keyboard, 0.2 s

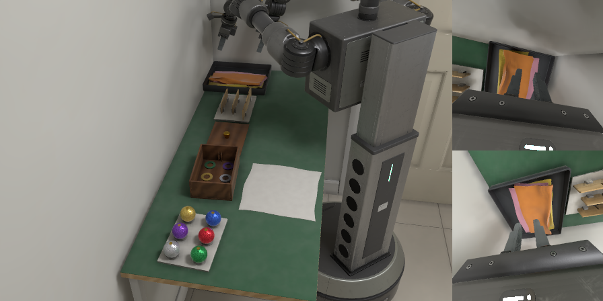R 121 944 1985, -29 95 13, -21 7 -97, 25. L -56 945 2022, -29 95 13, 21 -7 97, 25. Base. Camera 1120, -2 61 79, 100 4 0

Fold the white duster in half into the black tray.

R> a2 f2 w4 L> a3 f2 w5 B -26 0 0.0
